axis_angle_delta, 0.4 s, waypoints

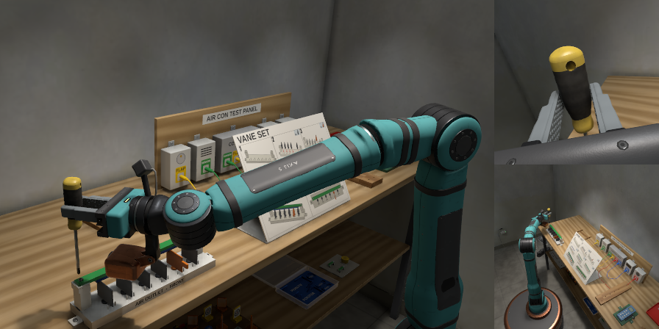R 469 724 243, 82 57 -6, 57 -82 1, 33. Base. Camera -306 1039 649, 67 -65 -36, -67 -74 6

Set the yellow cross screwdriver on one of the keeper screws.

position: 0.0 -0.1 -0.3; rotation: 0.10 0.93 -0.35 0.1; gripper: 2.3
base: 0.0 0.0 0.0
